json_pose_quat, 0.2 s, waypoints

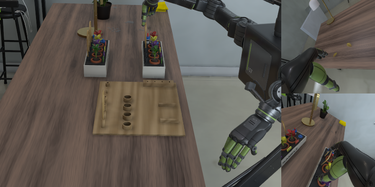R 350 -739 261, 18 -6 -98, -22 -97 2, 58, tips 15 -3 124, 15 97 125, 6 44 74, -10 40 66, -21 39 60. L 367 421 259, 1 0 -100, -96 -26 -1, 96, tips 15 12 123, 21 -106 124, 4 -106 125, -13 -107 122, -28 -104 102. Base. Camera 899 1297 1008, -23 -84 -49, -97 24 3
{"right": {"position": [0.350, -0.739, 0.261], "rotation": [0.018, 0.989, -0.112, 0.092], "gripper": 0.058, "thumb": [0.015, -0.003, 0.124], "index": [0.015, 0.097, 0.125], "middle": [0.006, 0.044, 0.074], "ring": [-0.010, 0.040, 0.066], "little": [-0.021, 0.039, 0.060]}, "left": {"position": [0.367, 0.421, 0.259], "rotation": [0.002, -0.795, 0.607, -0.002], "gripper": 0.096, "thumb": [0.015, 0.012, 0.123], "index": [0.021, -0.106, 0.124], "middle": [0.004, -0.106, 0.125], "ring": [-0.013, -0.107, 0.122], "little": [-0.028, -0.104, 0.102]}, "base": [0.000, 0.000, 0.000]}

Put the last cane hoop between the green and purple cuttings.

{"right": {"position": [0.376, -0.692, 0.256], "rotation": [0.016, 0.989, -0.112, 0.091], "gripper": 0.059, "middle": [0.006, 0.044, 0.073], "little": [-0.021, 0.039, 0.059]}, "left": {"position": [0.368, 0.421, 0.258], "rotation": [0.001, -0.792, 0.610, -0.003]}, "base": [0.000, -0.001, 0.000]}
